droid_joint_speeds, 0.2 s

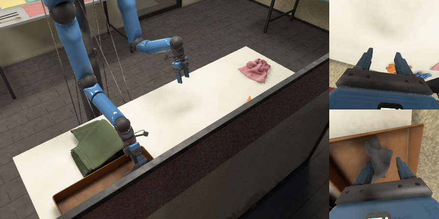R joints 17 7 75 -2 -46 93, 583 -374 80, 56 -20 -80, 76 -26 60, 66. L joints -4 5 113 0 -102 0, 502 182 228, 26 -2 -97, 9 100 0, 62. Torso joints 826. Base. Camera 1130 -996 1246, -39 61 -69, 84 54 0

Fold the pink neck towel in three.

[-0.06, -0.03, 0.45, 0.00, -0.69, 0.04, 0.30, 0.00, 0.00, 0.00, 0.00, 0.00, 0.00, 0.34, 0.000, 0.000, 0.000, 0.00]
